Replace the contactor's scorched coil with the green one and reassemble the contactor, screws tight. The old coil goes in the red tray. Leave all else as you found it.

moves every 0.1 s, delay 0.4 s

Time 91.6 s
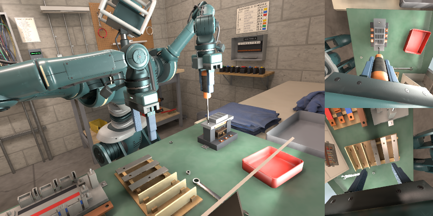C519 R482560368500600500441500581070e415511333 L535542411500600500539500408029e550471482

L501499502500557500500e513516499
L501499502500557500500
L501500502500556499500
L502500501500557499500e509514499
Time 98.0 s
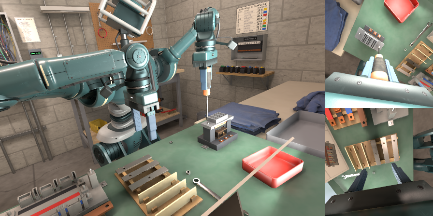C519 R482560368500600500441500581070e415511333 L535541412500600500427500432029e558479484

L502500500500556500500e507513497
L502499500500557500500
L501499499500557500500
L501500499500557500500e505513495
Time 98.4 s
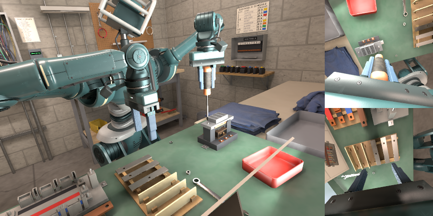C519 R482560368500600500441500581070e415511333 L536540412500600500400500501029e561484483

L501500499500556500500
L500499499500557500500
L500499498500557500500e503511495
L499499498500557500500
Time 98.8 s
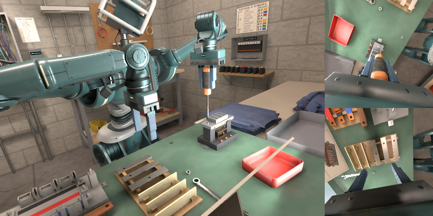C519 R482560368500600500441500581070e415511333 L537540412500600500445500583029e565492481

L499499499499557500500e503510496
L499500499500557500500
L499500499500557500500
L498500499500553500500e502509497
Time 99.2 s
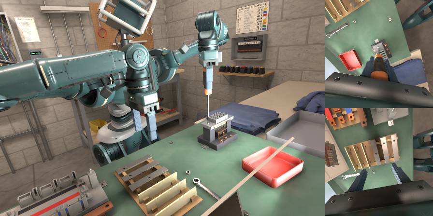C519 R482560368500600500441500581070e415511333 L537540411500600500529500596029e567497479

L499499500500533500500
hold
hold
hold
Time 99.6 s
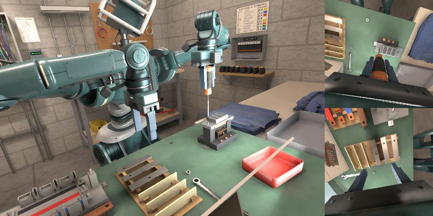C519 R482560368500600500441500581070e415511333 L536540411500600500591500542029e568502477

L500507499
L500513498
L500513498500500501500
L501509499500496500500
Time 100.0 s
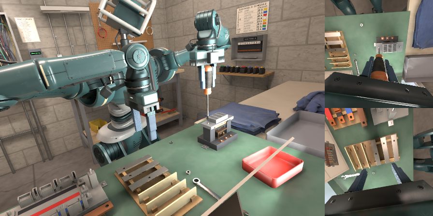C519 R482560368500600500441500581070e415511333 L536539411500600500594500533029e568502477

L501510499499476500500
L502510500500455500500e500495505
L503510500500445500500e500492507
L503510501500442500500e500493507
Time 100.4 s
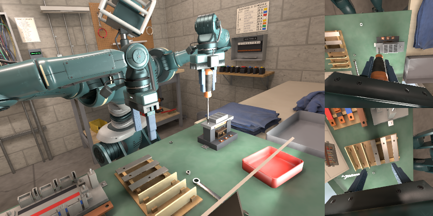C519 R482560368501600500441500581070e415510333 L536542410500600500594500535029e568504476

L503510501500442500500e499493506
L503510502501442499500e499493505
L502509502501442499500e498492504
L502509503502442499500e497490504
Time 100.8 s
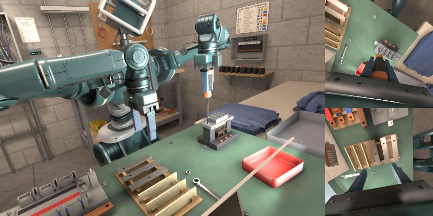C519 R482560368501600500441500581070e415511333 L536542411499600499543501590029e568500478

L502509503502442499500e496489503
L501509503502442499500e496488502
L500509503503443499500e495488501
L500509503503443500500e494488500
